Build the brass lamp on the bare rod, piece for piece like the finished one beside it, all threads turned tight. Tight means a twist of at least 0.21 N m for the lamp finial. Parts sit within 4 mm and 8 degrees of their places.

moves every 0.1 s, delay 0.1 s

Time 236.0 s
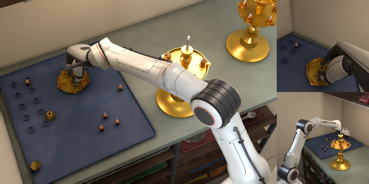C555 R439788467473596490457498590007t521547676i522588677m509562602r486557590l470556581e551701380

Rm500500495r500500496l501501496
Rt502519494r500501496
Rm500500496r500501496l501501497
Rt503518494m500500496r500501496l500501497
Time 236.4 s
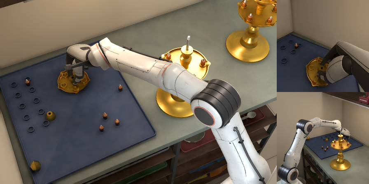C555 R439788467473596490457498590006t520548676i523588678m509562597r486558585l470557577e551701380

hold
Ri502482494m500500496r500501496l500501497
hold
Rt504517495m500501496r500502498l500501498
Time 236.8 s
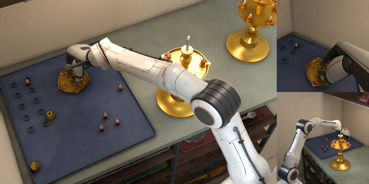C555 R439788467473596490457498590006t520548676i522588678m509562592r486559581l469558573e551701380

hold
R501497499m500502498r499502499l500501499
hold
hold
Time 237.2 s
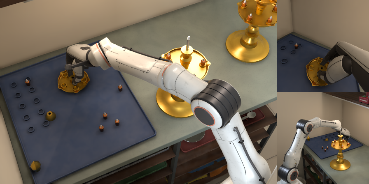C555 R439788467473596490457498590007t521548676i522588678m509564589r485561580l469560572e551701379

hold
R502487500
R503476500
R509467501
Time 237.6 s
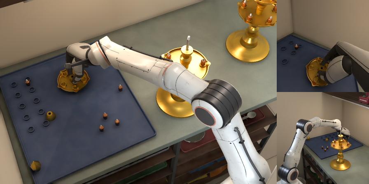C555 R440782467473596490457497590007t521548676i522588678m509564589r485561580l469560572e552700379

R517465501499499500500t505518495r500501499
R528465503500498500500
R537468504500497500500
R542471504499497500500
